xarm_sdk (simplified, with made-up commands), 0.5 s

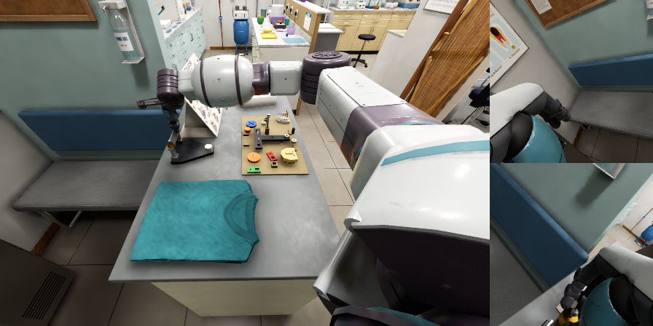R 849 -346 109, 5 -1 -100, 92 -39 5, 15, tips 20 41 152, 35 77 154, 9 75 154. L 721 175 467, 1 0 -100, -100 0 -1, 119, tips 22 14 152, 30 -130 154, 6 -130 154. Base. Head -47 45. Camera 169 -59 570, 48 -51 -71, -73 -68 0
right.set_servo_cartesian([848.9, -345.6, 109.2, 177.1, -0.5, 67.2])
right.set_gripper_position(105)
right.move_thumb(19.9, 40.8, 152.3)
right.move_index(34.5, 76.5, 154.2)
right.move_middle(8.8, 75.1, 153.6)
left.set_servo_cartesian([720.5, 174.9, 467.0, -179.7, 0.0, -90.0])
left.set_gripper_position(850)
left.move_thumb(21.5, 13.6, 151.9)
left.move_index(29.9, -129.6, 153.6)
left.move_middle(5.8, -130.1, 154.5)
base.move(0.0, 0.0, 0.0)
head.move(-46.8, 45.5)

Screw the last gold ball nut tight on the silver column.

right.set_servo_cartesian([851.1, -344.8, 110.3, 177.0, -0.1, 37.1])
right.set_gripper_position(3)
right.move_thumb(25.6, 66.8, 142.3)
right.move_index(31.8, 64.0, 149.8)
right.move_middle(8.2, 63.4, 148.4)
left.set_servo_cartesian([720.7, 174.6, 466.7, -179.7, 0.0, -90.0])
